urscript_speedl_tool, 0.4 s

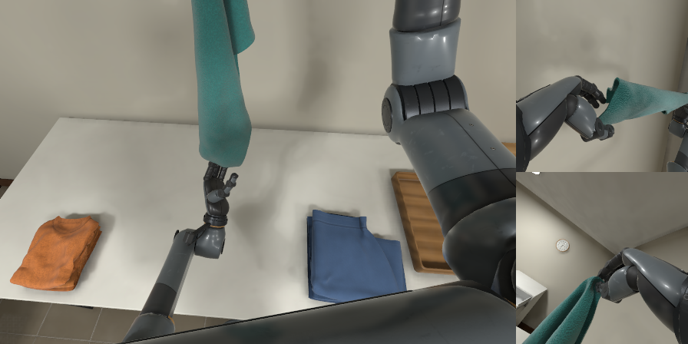R -63 -2 446, -81 59 -2, -59 -81 -1, 0, tips 19 45 121, 25 62 126, 6 55 124, -13 51 121. L -75 525 364, 57 -77 27, 42 -1 -91, 46, tips 17 -16 124, 26 -78 125, 6 -80 125, -15 -79 121. Base. Head -9 56. Camera 1670, 0 83 56, 100 0 0

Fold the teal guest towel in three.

speedl(in_tool([0.000, 0.000, 0.000, 0.00, 0.00, 0.00]), a=5) # right
rq_move(255) # right
set_thumb([0.000, 0.000, 0.000]) # right
set_index([0.000, 0.000, 0.000]) # right
set_middle([0.000, 0.000, 0.000]) # right
set_ring([0.000, 0.000, 0.000]) # right
speedl(in_tool([0.004, 0.006, 0.047, 0.01, 0.06, 0.02]), a=5) # left
rq_move(136) # left
set_thumb([0.004, -0.002, 0.000]) # left
set_index([0.000, 0.005, 0.000]) # left
set_middle([0.000, 0.005, 0.000]) # left
set_ring([0.000, 0.003, 0.000]) # left
set_base([0.000, 0.000, 0.000])
set_head([0.00, 0.00])
